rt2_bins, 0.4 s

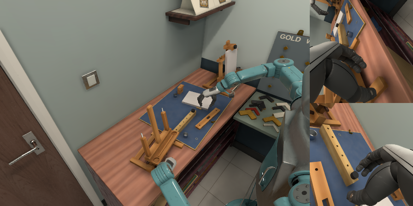R 507 -311 936, 9 1 -100, 94 34 9, 44, tips 15 17 124, 24 76 125, 6 76 125. L 542 185 871, 34 -2 -94, 3 100 -1, 46, tips 15 -17 124, 24 -77 125, 6 -77 125. Base. Camera 311 593 1696, 42 -65 -64, -86 -50 -6

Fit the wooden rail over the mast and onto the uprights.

0 128 128 128 128 128 128 138 128 128 128 128 128 128 128 128 128 130 128 123 128 129 127 132 128 128 128 128 128 128 128 128 128 128 128 128
